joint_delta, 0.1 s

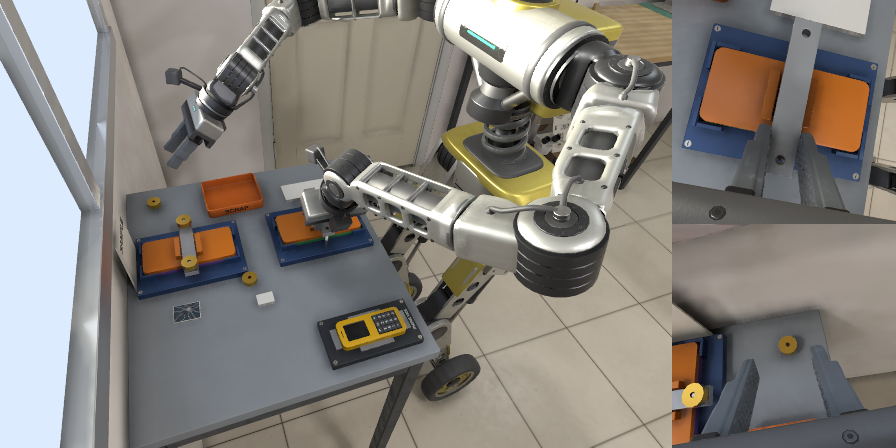R joints 76 39 -89 88 -141 58 66, 634 -201 125, 70 -3 -71, -4 -100 0, 45. L joints 81 37 -101 105 -88 53 -30, 402 37 72, -4 -44 -90, -100 9 0, 23. Torso joints 419. Base. Camera 643 547 650, -32 -62 -72, -91 41 6

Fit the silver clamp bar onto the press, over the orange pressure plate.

L494499498495497496494477
